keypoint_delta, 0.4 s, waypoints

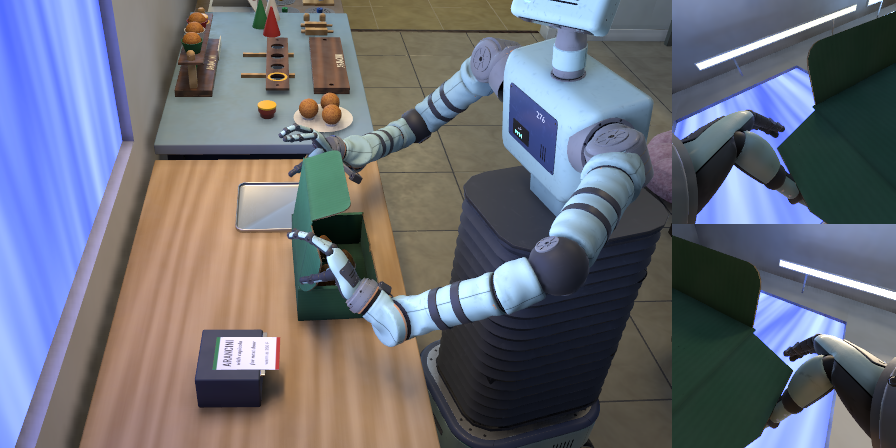R -73 780 1288, -80 17 -58, -13 -99 -10, 81, tips 10 -11 103, 17 87 105, 3 90 105. L -35 781 945, -90 19 40, 17 98 -8, 81, tips 10 11 103, 18 -88 105, 3 -89 105. Base. Camera 989, 2 60 80, 100 -4 0

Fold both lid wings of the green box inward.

R533502466481508542470509547t505501500i500501499m500499500 L525503536490505459482507452t506500501i500498500m500500500 B500500500
